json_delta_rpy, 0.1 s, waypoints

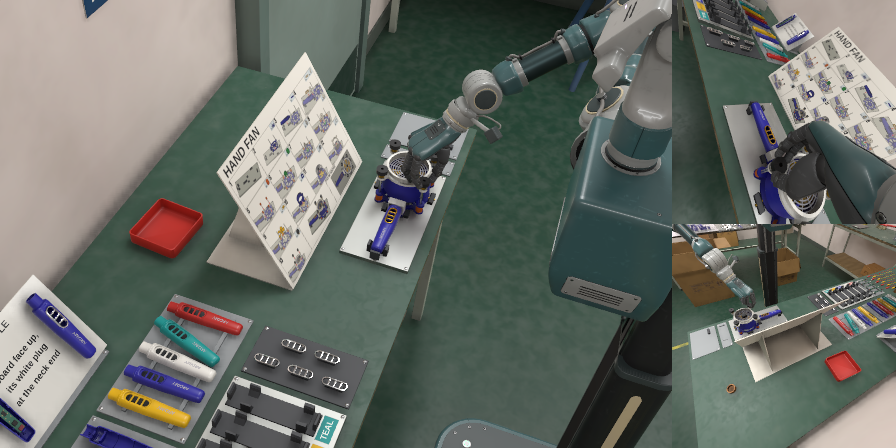R 375 -316 857, -1 0 -100, 78 63 -1, 18, tips 16 30 124, 24 62 126, 6 63 125, -10 42 56, -22 42 51. Base. Camera 181 906 1963, 21 -66 -72, -94 -35 5

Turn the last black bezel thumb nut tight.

{"arm": {"position": {"x": -0.3, "y": -0.1, "z": 0.5}, "rotation": {"roll": -0.3, "pitch": -0.3, "yaw": -12.0}, "grip": 0.03, "thumb": {"thumb_x": 1.5, "thumb_y": 13.9, "thumb_z": -4.1}, "index": {"index_x": -1.6, "index_y": -8.0, "index_z": -2.4}, "middle": {"middle_x": 0.0, "middle_y": -7.0, "middle_z": -2.1}, "ring": {"ring_x": -0.1, "ring_y": -0.7, "ring_z": 0.2}, "little": {"little_x": 0.6, "little_y": -0.8, "little_z": 0.7}}, "base": {"forward": 0.6, "left": 0.8, "turn_left": 0.0}}
